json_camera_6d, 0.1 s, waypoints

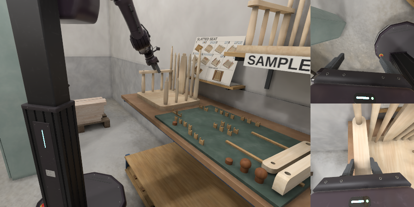R 16 -258 1372, 43 73 53, 52 28 -81, 45. L -646 31 1105, -25 90 35, 84 38 -38, 110. Base. Camera 1162, 3 -95 -32
{"right": {"position": [0.016, -0.258, 1.372], "rotation": [0.741, -0.621, 0.256, 0.517, 0.285, -0.807], "gripper": 0.045}, "left": {"position": [-0.646, 0.031, 1.105], "rotation": [0.478, -0.198, 0.856, 0.841, 0.384, -0.381], "gripper": 0.110}, "base": [0.000, 0.000, 0.000]}

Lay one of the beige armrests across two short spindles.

{"right": {"position": [0.016, -0.256, 1.372], "rotation": [0.742, -0.623, 0.249, 0.516, 0.294, -0.805], "gripper": 0.036}, "left": {"position": [-0.646, 0.031, 1.105], "rotation": [0.474, -0.202, 0.857, 0.844, 0.382, -0.377], "gripper": 0.110}, "base": [0.000, 0.000, 0.000]}
